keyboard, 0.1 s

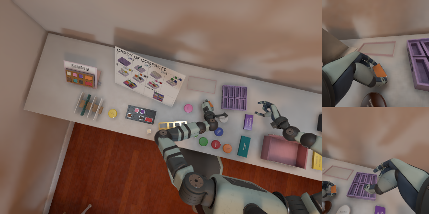R 521 1004 120, -62 75 24, 37 2 93, 28, tips 13 11 104, 13 68 105, 5 36 63, -8 34 55. L 312 1207 167, 42 86 28, 55 0 -83, 27, tips 13 -11 105, 12 -65 105, 6 -36 58, -8 -34 51. Base. Camera 1239, -1 99 12, 100 1 0

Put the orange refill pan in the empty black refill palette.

L> a21 r4 s7 q2 x14 thumb 0 9 3 index -1 -9 3 ring 0 0 -2
